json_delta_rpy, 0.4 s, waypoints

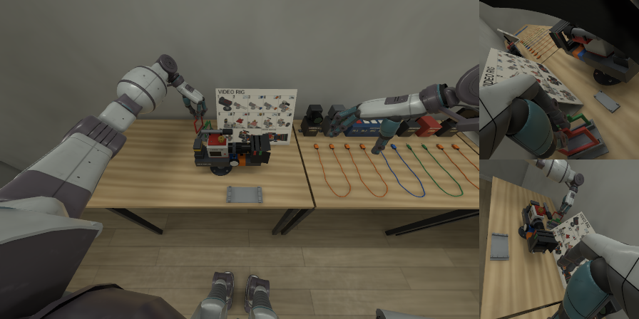R 499 -302 343, 2 0 -100, 50 87 1, 110, tips 21 -8 153, 34 122 156, 9 123 155. L 771 338 154, 1 1 -100, 8 100 1, 1, tips 21 -44 153, 35 -63 155, 9 -67 154. Base. Head 8 54. Camera 101 11 718, 58 8 -81, 14 -99 0

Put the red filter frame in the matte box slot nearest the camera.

{"right": {"position": {"x": -0.1, "y": -0.1, "z": -0.2}, "thumb": {"thumb_x": 0.6, "thumb_y": -0.7, "thumb_z": -0.1}, "index": {"index_x": 0.5, "index_y": 5.2, "index_z": -2.0}, "middle": {"middle_x": -0.5, "middle_y": -0.1, "middle_z": 0.0}}, "left": {"position": {"x": -19.6, "y": -37.0, "z": 106.2}, "rotation": {"roll": 1.6, "pitch": -0.6, "yaw": 1.5}, "grip": 0.00, "thumb": {"thumb_x": 2.1, "thumb_y": -12.3, "thumb_z": -4.2}, "index": {"index_x": -2.6, "index_y": 8.2, "index_z": -3.1}, "middle": {"middle_x": -0.7, "middle_y": 5.3, "middle_z": -2.5}}}
